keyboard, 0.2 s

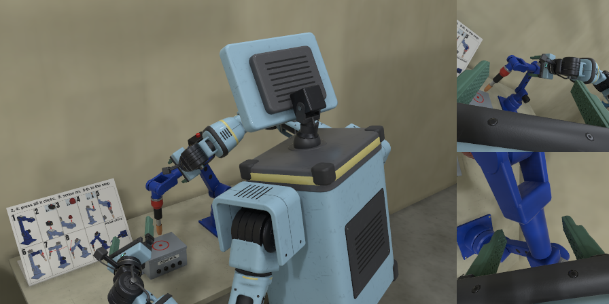R -195 746 1572, -37 59 72, -58 -75 32, 76. L -276 715 1118, -9 -19 98, 82 -56 -4, 110. Base. Camera 1133, -1 39 92, 100 1 0

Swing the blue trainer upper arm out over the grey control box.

R> d26 r28 s32
